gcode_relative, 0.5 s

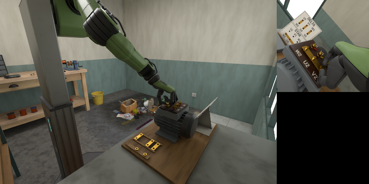R 261 -550 191, -5 -14 -99, 42 -90 11, 4, tips 18 33 106, 18 60 108, 7 43 74, -10 40 66. Base. Camera -271 -861 469, 68 66 -32, 70 -72 -1

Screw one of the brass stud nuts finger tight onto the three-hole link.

G91 G1 X-0.2 Y-1.3 Z-0.4 A0.1 B8.0 C24.1 S0.3
M100 (thumb) 1.3 1.8 -2.4
M100 (index) 1.3 -5.4 -2.5
M100 (middle) 0.0 -0.1 -2.7
M100 (ring) 0.0 0.0 -3.1
